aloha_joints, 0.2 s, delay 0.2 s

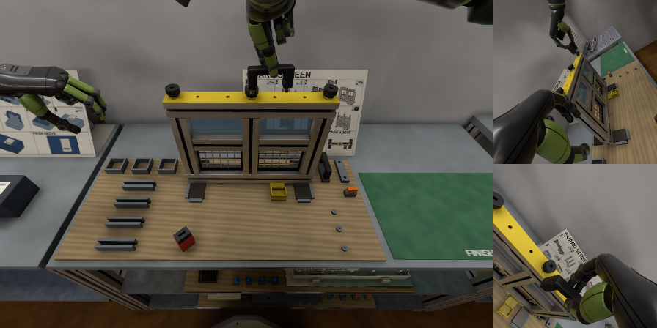R joints 122 16 -93 89 80 -94 58, 513 -44 430, 3 -29 -96, 99 11 0, 13, tips 14 34 124, 23 61 125, 6 62 125, -10 42 56, -22 41 51. L joints 112 76 -104 88 145 -68 -65, 466 323 342, 12 -32 -94, -32 88 -34, 43, tips 15 -18 125, 24 -76 125, 6 -75 125, -10 -41 66, -22 -39 60. Torso joints 460. Base. Head 0 49. Camera 102 2 627, 66 0 -75, 0 -100 0
[1.958, 1.320, -1.816, 1.538, 2.528, -1.190, -1.133, 0.45, 0.015, -0.018, 0.125, 0.024, -0.076, 0.125, 0.006, -0.075, 0.125, -0.010, -0.041, 0.066, -0.022, -0.039, 0.060, 2.121, 0.284, -1.621, 1.556, 1.397, -1.644, 1.016, 0.14, 0.014, 0.034, 0.124, 0.023, 0.061, 0.125, 0.006, 0.062, 0.125, -0.010, 0.042, 0.056, -0.022, 0.041, 0.051, 0.460, 0.000, 0.000, 0.000, 0.000, 0.849]

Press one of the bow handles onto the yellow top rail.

[1.961, 1.320, -1.815, 1.540, 2.526, -1.190, -1.127, 0.45, 0.015, -0.018, 0.125, 0.024, -0.076, 0.125, 0.006, -0.075, 0.125, -0.010, -0.041, 0.065, -0.021, -0.039, 0.059, 2.093, -0.085, -1.656, 1.065, 1.381, -1.651, 0.982, 0.00, 0.017, 0.049, 0.118, 0.023, 0.053, 0.122, 0.006, 0.055, 0.122, -0.010, 0.042, 0.056, -0.021, 0.041, 0.051, 0.459, 0.000, 0.000, -0.001, -0.001, 0.848]
